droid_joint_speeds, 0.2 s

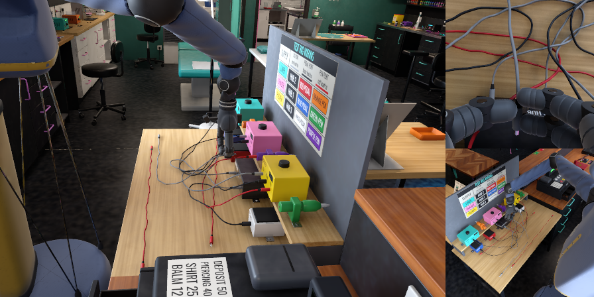R joints 84 53 -110 99 -65 -9 56, 721 -396 934, 2 0 -100, 20 98 0, 0, tips 0 -15 159, 15 6 162, -15 11 161. Torso joints 919. Base. Camera 305 -1468 1501, 32 85 -43, 94 -33 5

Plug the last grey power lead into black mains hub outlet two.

[-0.21, -0.15, -0.12, -0.25, 0.30, -0.07, -0.15, 1.00, 0.000, 0.000, 0.000, 0.000, 0.000, 0.000, 0.000, 0.000, 0.000, 0.005, 0.000, 0.000, 0.00]
